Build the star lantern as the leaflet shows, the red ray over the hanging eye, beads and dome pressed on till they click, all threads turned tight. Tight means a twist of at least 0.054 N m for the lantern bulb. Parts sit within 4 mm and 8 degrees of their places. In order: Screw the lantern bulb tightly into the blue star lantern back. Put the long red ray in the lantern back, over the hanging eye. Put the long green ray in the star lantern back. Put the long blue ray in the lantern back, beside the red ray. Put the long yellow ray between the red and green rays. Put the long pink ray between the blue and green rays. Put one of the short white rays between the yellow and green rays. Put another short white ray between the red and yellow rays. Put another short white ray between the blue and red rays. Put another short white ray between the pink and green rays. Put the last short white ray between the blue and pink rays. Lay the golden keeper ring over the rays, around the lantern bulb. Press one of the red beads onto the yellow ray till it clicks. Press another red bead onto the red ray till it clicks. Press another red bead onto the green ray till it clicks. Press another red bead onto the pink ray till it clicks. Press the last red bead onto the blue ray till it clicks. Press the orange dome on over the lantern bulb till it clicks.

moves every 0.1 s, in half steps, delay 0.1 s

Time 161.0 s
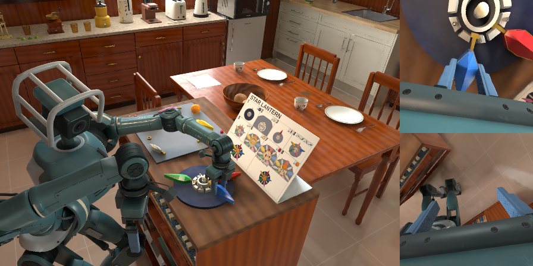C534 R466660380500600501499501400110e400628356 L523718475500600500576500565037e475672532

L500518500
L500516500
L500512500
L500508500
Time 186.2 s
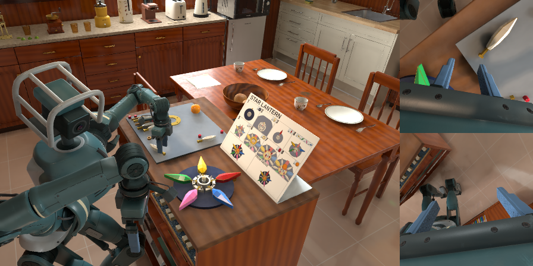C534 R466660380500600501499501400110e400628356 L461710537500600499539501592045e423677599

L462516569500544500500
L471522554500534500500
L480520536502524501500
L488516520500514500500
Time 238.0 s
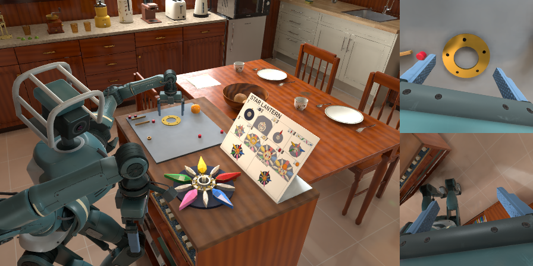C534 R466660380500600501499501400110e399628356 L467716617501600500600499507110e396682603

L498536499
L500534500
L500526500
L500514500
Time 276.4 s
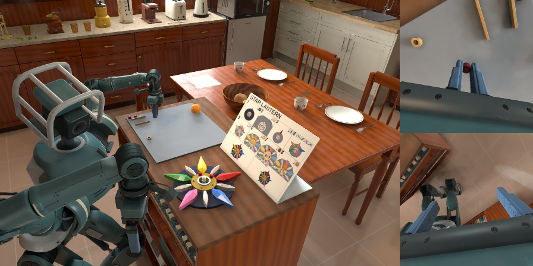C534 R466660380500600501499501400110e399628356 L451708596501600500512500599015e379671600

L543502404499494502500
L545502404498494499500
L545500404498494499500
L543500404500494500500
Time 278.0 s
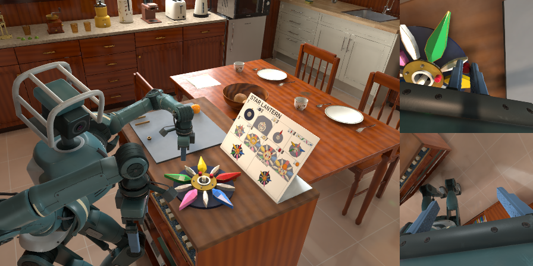C534 R466660380500600501499501400110e400628356 L490708510499600500496500600015e458670573

L537506419
L531510434498498499500
L520512456
L513510475498498499500
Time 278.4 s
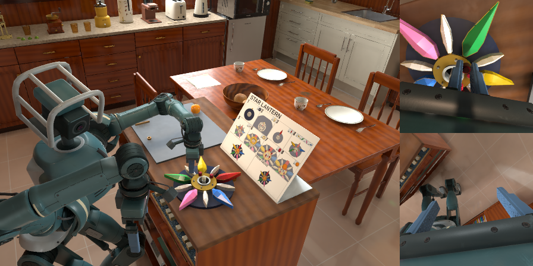C534 R466660380500600501499501400110e400628356 L498710493499600499493500600015e467670560

hold
L501502498
hold
L500500500
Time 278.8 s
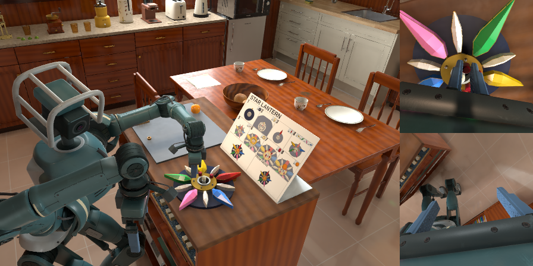C534 R466660380500600501499501400110e400628356 L499711491499600499493501600015e467670559

L500502500
L500510500
L500522500
L500528500
L500528500
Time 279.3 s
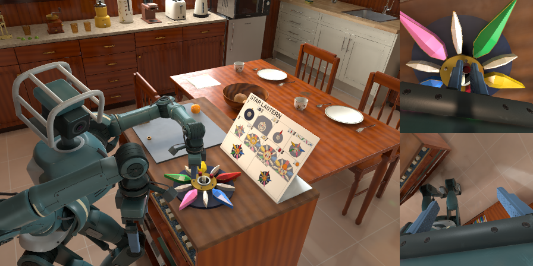C534 R466660380500600501499501400110e400628356 L499714491499600499493501600015e468672559

L500524500
L500520500
L500520500
L500522500
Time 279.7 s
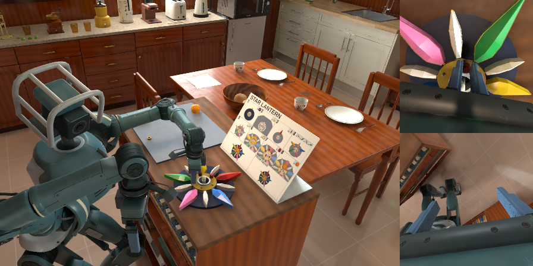C534 R466660380500600501499501400110e400628356 L499718491500600498493502600015e468674560

L500526500
L499528502
L499528502
hold
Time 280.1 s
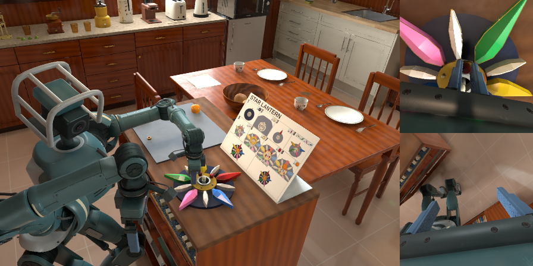C534 R466660380500600501499501400110e400628356 L499719491501600498493502600015e468674560

hold
L499514502
L499502502
L499498502
L500496500
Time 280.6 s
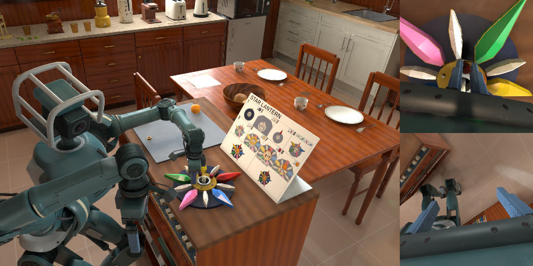C534 R466660380500600501499501400110e400628356 L499719491500600499493501600015e468674559

L500494500
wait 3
L500496500500500500511
hold
L500496500
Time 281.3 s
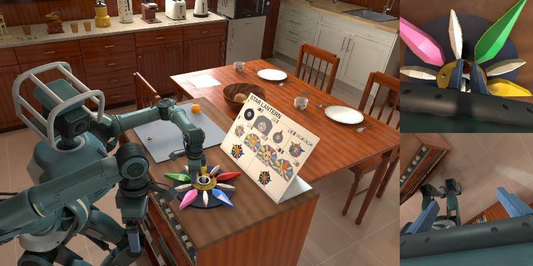C534 R466660380500600501499501400110e400628356 L499719491500600499493501600021e468674559

hold
hold
hold
L499490502
L499478502
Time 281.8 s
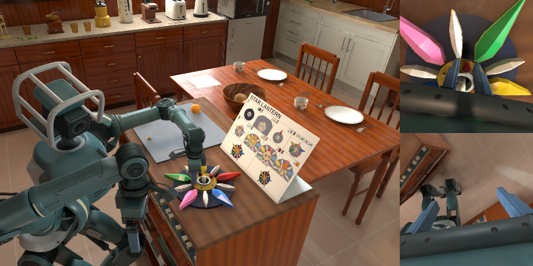C534 R466660380500600501499501400110e400628356 L499718491499600499493501600026e468673559

L497466503
L494460507
L485470523500502500500
L475486539500504500500
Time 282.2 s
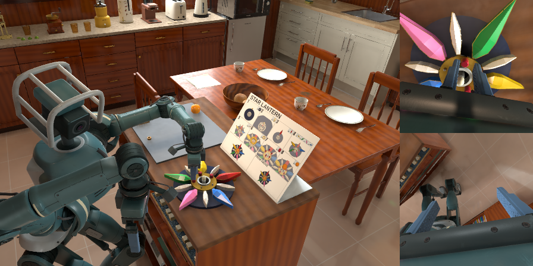C534 R466660380500600501499501400110e400628356 L498711493500600499493501600026e466670561

L461496560500506500500
L450500575500508500500
L444500584500510500500
L441500585502510501500
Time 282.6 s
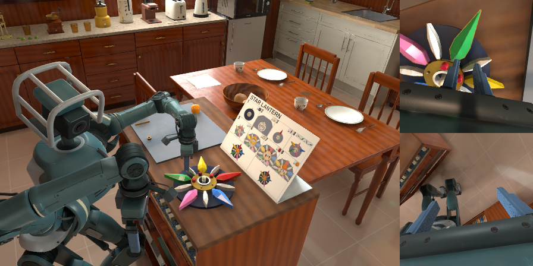C534 R466660380500600501499501400110e400628356 L488710507500600499498501600026e456672577

L441500587501510502500
L440500589499510502500
L440502589499510502500e404512569
L441500587502510501500e401508558
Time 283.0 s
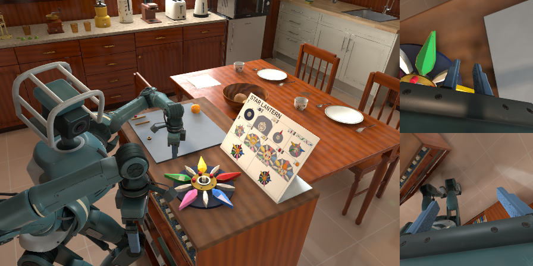C534 R466660380500600501499501400110e400628356 L475710526500600499506501600026e437675592

L441500587502510501500
L438500589499510502500
L440500589499510502500
L440500589502510501500
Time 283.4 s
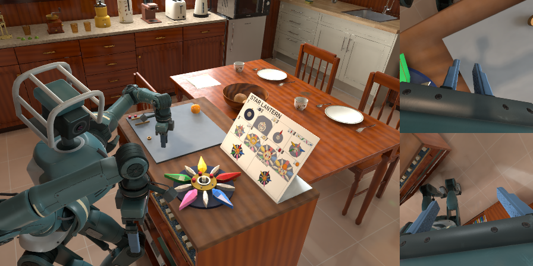C534 R466660380500600501499501400110e400628356 L461710546500600499514501599026e412679602

L441500587502510501500
L441500587501508502500
L441500587499508502500
L441500587500510500500e389508482
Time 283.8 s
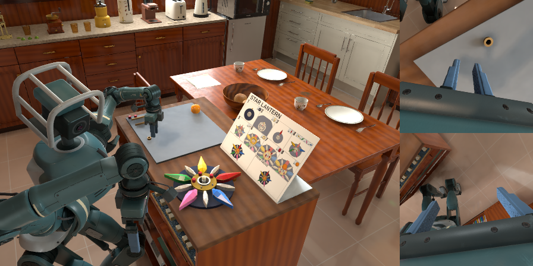C534 R466660380500600501499501400110e400628356 L448710566500600499521501598026e386684602

L440500589500510500500e389490474
L441500587502510501500e394474463
L441500587502510501500e404462457
L441500587500510500500e418450452
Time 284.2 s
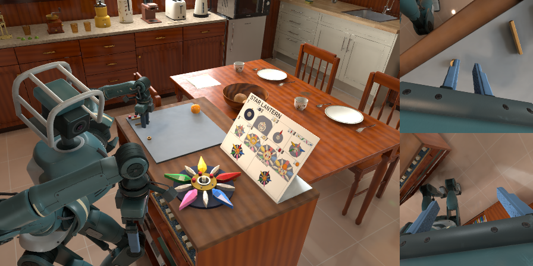C534 R466659380500600501499501400110e400628356 L435710585500600499528501596026e362679594

L441500587500510500500e430448452
L441498587502510501500e447458458
L441502587502510501500
L444506584500510500500
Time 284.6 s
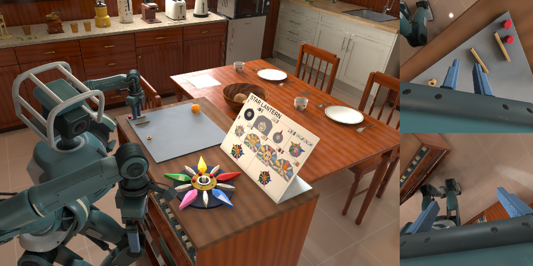C534 R466660380500600501499501400110e400628356 L421710605500600500535500594026e350671585

L451516572500508500500
L461524558502506501500
L475524539502506501500
L485518523
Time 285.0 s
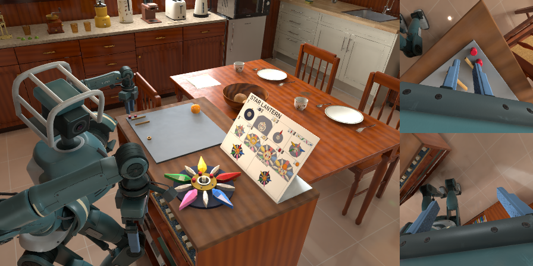C534 R466660380500600501499501400110e400628356 L411713620500600500540500592026e347672583

L495508511
hold
L500500500
hold
L501504498500500500504
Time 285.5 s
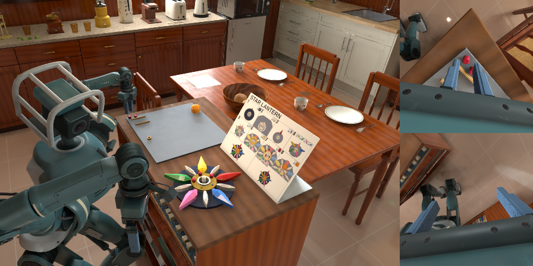C534 R466660380500600501499501400110e400628356 L410715622500600500541500591026e347672583

L501514498
L500526500
L500534500e496516499
L500534500
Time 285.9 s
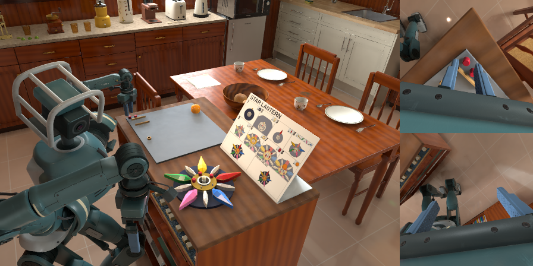C534 R466660380500600501499501400110e400628356 L410719622500600500541500591030e346674583

L500524500
L500512500
L500504500
hold
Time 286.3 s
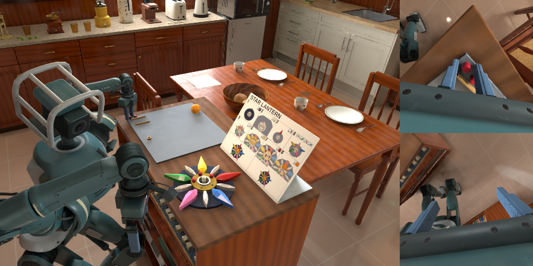C534 R466660380500600501499501400110e400628356 L410724622500600500541500591030e346675582

hold
L500500500500500500470
hold
hold
hold
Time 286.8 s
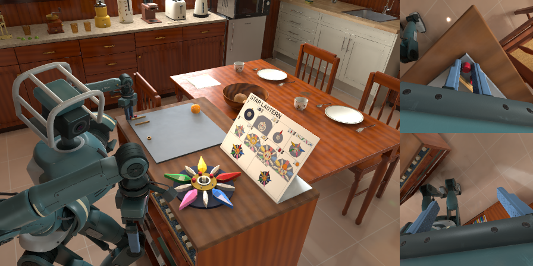C534 R466660380500600501499501400110e400628356 L410724622500600500541500591016e346675582

hold
hold
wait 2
L500490500
L500478500
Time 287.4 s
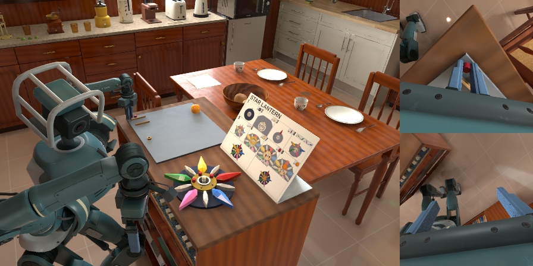C534 R466660380500600501499501400110e400628356 L410723622500600500541500591015e346675582

L501458498
L504444495498498499500
L511446484498494499500
L521456470500490500500e509494507
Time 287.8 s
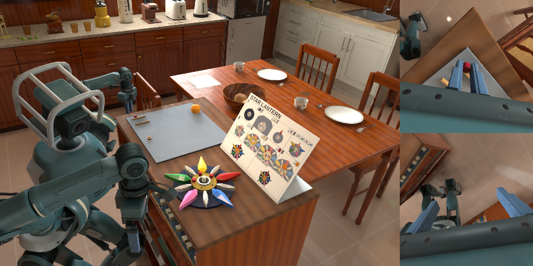C534 R466660380500600501499501400110e400628356 L411712620501600499539500592015e347672583

L534474451500482500500
L544490437500476500500
L551498427500474500500
L555498420500472500500
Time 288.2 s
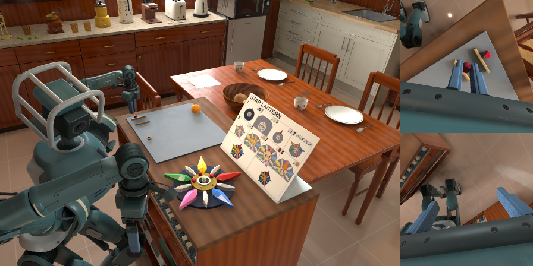C534 R466660380500600501499501400110e400628356 L420709607500600500523500597015e350670585

L556500416498470499500
L558500416498470499500e540494528
L558500418500470500500e551498533
L558502418500470500500
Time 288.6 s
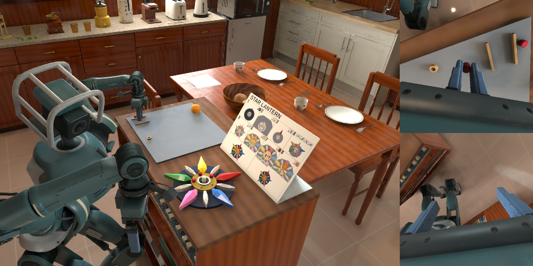C534 R466660380500600501499501400110e400628356 L433709588500600500501500600015e359668591

L558502416498470499500
L558500416499470498500
L558500416501468498500
L558500416500468500500
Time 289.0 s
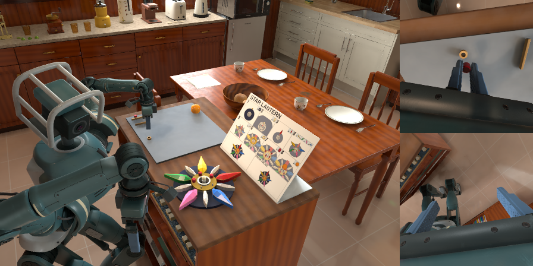C534 R466660380500600501499501400110e400628356 L446709570501600500478500597015e378669599

L558500416498470499500
L558500416498470499500
L558502418500468500500e666586492
L558502416500468500500e651556471
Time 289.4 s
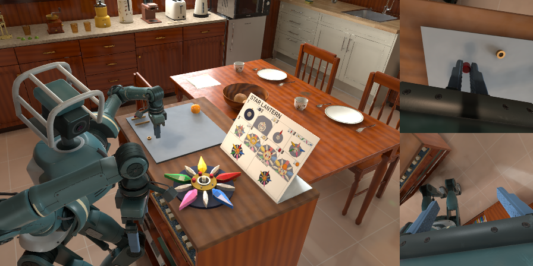C534 R466660380500600501499501400110e400628356 L459709551500600499455501589015e412685602

L559500415500470500500e629518461
L556500416500470500500e612502454
L556500416499470498500e597486450
L556500416499470498500e582470452
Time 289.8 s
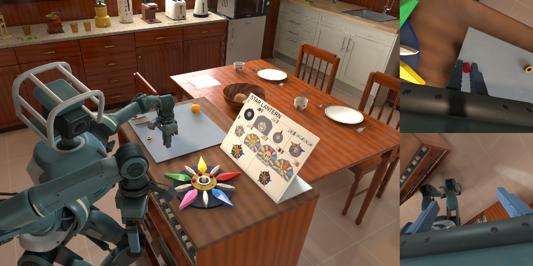C534 R466660380500600501499501400110e400628356 L472709532500600499436501577015e438686592

Re501500498 L558500416498470499500e573458447
L558502416498470499500e565452445
L558502416498470499500e558444441
L558500416498470499500e553444436
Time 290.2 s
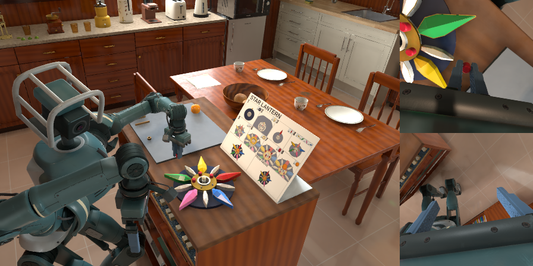C534 R466660380500600501499501400110e400628356 L484709514500600499420500560015e454675579

L558500416499470498500e553462429
L556500416499470498500e552482423
L556500418498470499500e546490422
L555502422498470499500e541492420
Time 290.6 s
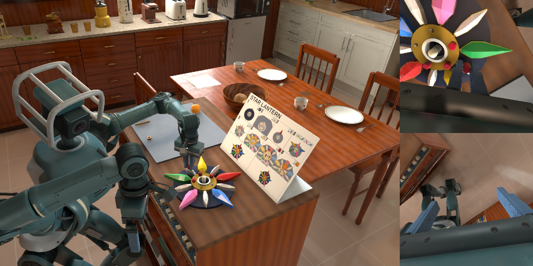C534 R466660380500600501499501400110e400628356 L497709495500600500408500540015e466669562

L548506432498476499500
L538510444496480499500
L527512464496486499500
L516510480498492499500
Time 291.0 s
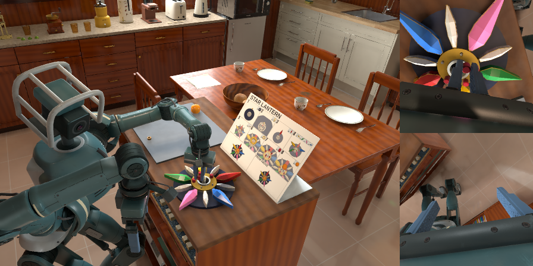C534 R466660380500600501499501400110e400628356 L506710483500600499403501525015e471669549

L507506489
hold
hold
hold
L499512502
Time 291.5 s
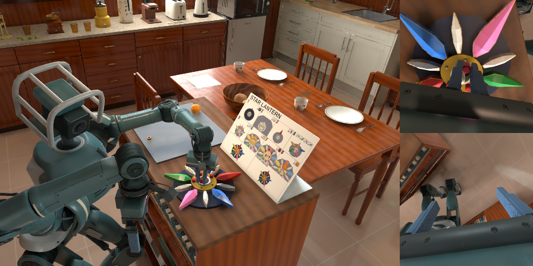C534 R466660380500600501499501400110e400628356 L506711481500600498403501524015e472669548

L499524502
L502528501502500499500
L502526501
L500524500
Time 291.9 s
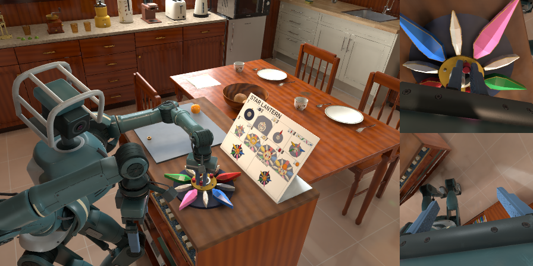C534 R466660380500600501499501400110e400628356 L507716482501600499403501524015e472672548

L500522500498500499500
L498522499
L498522499
L498528499
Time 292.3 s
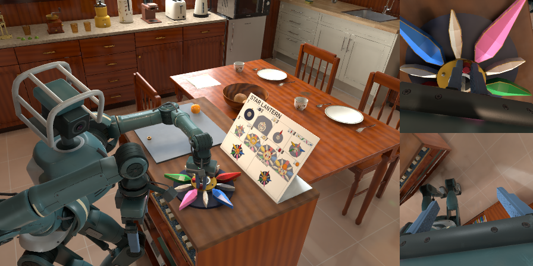C534 R466660380500600501499501400110e400628356 L507719482502600498403503524015e472673549

L498528501
L498528501
hold
hold
L498514501
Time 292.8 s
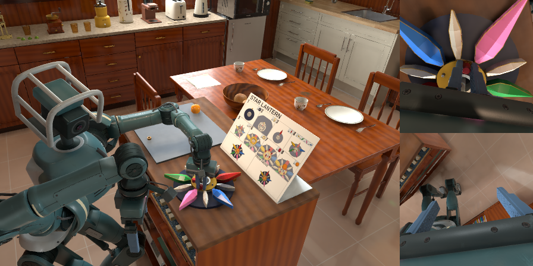C534 R466660380500600501499501400110e400628356 L507719481502600498403503524015e472673549

L498504501
L498498501
L498496501
hold
hold
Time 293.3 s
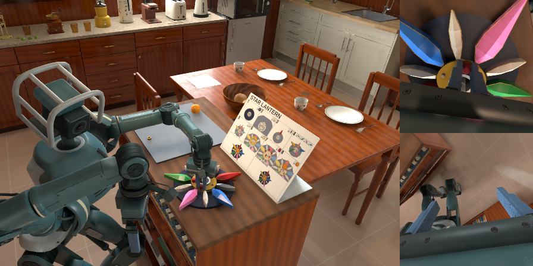C534 R466660380500600501499501400110e400628356 L507719482501600498403502524015e472673549

hold
L500496500499500502511
hold
hold
L500498500
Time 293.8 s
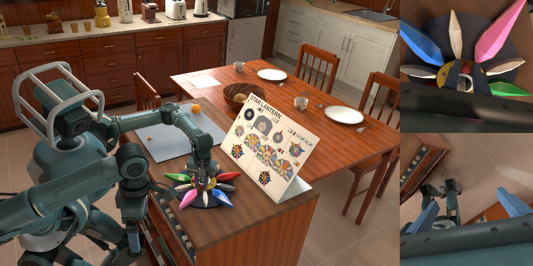C534 R466660380500600501499501400110e400628356 L507719482500600498403501524026e472673549

hold
hold
L500490500
L500478500
L497466503
